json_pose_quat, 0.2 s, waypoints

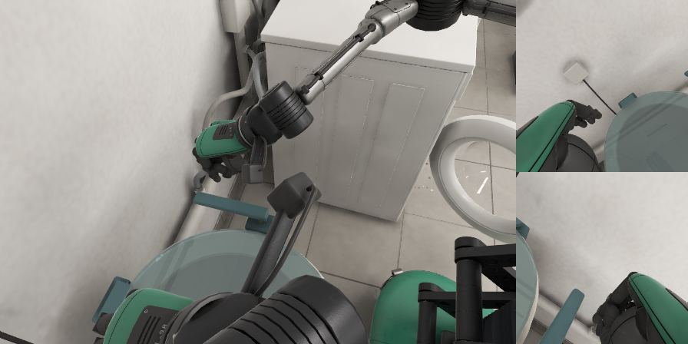R 627 -30 928, 13 0 -99, 99 3 13, 0, tips 21 44 80, 18 48 125, 6 44 74, -10 40 66, -22 39 60. L 514 269 1101, 0 0 -100, -100 0 0, 96, tips 15 12 123, 21 -106 124, 4 -106 125, -12 -107 122, -28 -104 102. Camera 398 309 1475, 24 -54 -81, -95 -30 -7
{"right": {"position": [0.627, -0.030, 0.928], "rotation": [0.045, 0.695, 0.717, 0.044], "gripper": 0.000, "thumb": [0.021, 0.044, 0.080], "index": [0.018, 0.048, 0.125], "middle": [0.006, 0.044, 0.074], "ring": [-0.010, 0.040, 0.066], "little": [-0.022, 0.039, 0.060]}, "left": {"position": [0.514, 0.269, 1.101], "rotation": [0.001, 0.707, -0.707, 0.000], "gripper": 0.096, "thumb": [0.015, 0.012, 0.123], "index": [0.021, -0.106, 0.124], "middle": [0.004, -0.106, 0.125], "ring": [-0.012, -0.107, 0.122], "little": [-0.028, -0.104, 0.102]}}

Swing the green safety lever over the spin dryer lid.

{"right": {"position": [0.638, -0.011, 0.913], "rotation": [0.045, 0.660, 0.749, 0.049], "thumb": [0.022, 0.044, 0.080], "index": [0.016, 0.048, 0.124], "middle": [0.006, 0.043, 0.076]}}
